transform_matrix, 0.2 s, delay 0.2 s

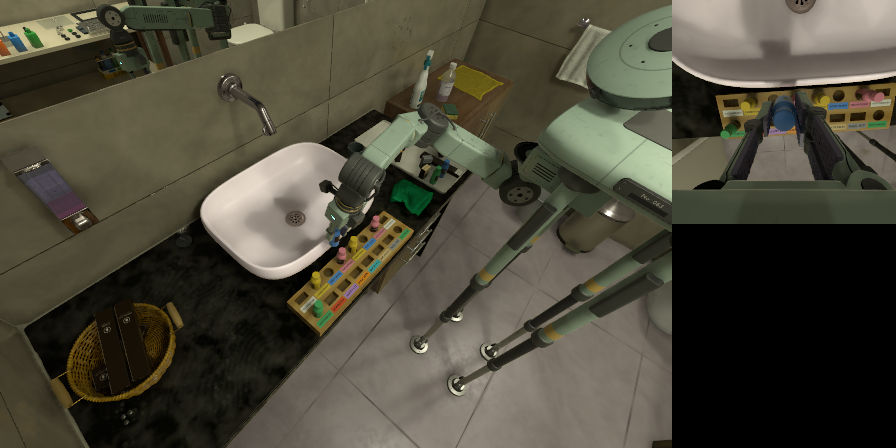R 408 573 205, 20 2 -98, 14 -99 1, 27. Base. Camera 38 905 864, 46 -42 -78, -60 -80 7
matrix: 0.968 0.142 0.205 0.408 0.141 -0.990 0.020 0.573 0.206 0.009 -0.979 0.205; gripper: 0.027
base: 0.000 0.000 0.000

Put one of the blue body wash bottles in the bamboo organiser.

matrix: 0.968 0.144 0.206 0.390 0.142 -0.990 0.028 0.595 0.207 0.002 -0.978 0.141; gripper: 0.023
